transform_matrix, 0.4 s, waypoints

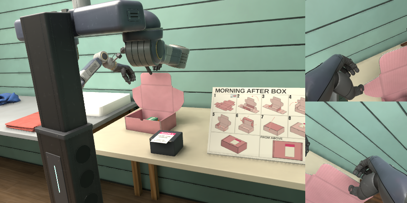R 610 159 323, 34 1 -94, 94 3 34, 30, tips 15 24 125, 21 69 125, 4 69 126, -13 70 121, -27 72 109. L 614 332 257, 24 -33 -91, -97 -12 -21, 35, tips 15 -22 124, 21 -72 125, 4 -72 125, -12 -72 121, -27 -74 109. Base. Camera -596 -741 532, 77 59 -25, 59 -81 -8
right matrix: -0.032 0.938 0.344 0.610 0.999 0.030 0.011 0.159 0.000 0.344 -0.939 0.323; gripper: 0.030; thumb: 0.015 0.024 0.125; index: 0.021 0.069 0.125; middle: 0.004 0.069 0.126; ring: -0.013 0.070 0.121; little: -0.027 0.072 0.109
left matrix: 0.037 -0.971 0.237 0.614 -0.938 -0.116 -0.328 0.332 0.346 -0.210 -0.915 0.257; gripper: 0.035; thumb: 0.015 -0.022 0.124; index: 0.021 -0.072 0.125; middle: 0.004 -0.072 0.125; ring: -0.012 -0.072 0.121; little: -0.027 -0.074 0.109
base: 0.000 0.000 0.000

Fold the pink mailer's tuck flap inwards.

right matrix: -0.033 0.938 0.344 0.624 0.999 0.031 0.012 0.160 0.001 0.345 -0.939 0.290; thumb: 0.015 0.025 0.124; index: 0.022 0.070 0.126; ring: -0.012 0.070 0.122
left matrix: 0.037 -0.971 0.237 0.615 -0.938 -0.116 -0.328 0.332 0.346 -0.210 -0.915 0.257; middle: 0.004 -0.071 0.125; ring: -0.012 -0.072 0.122
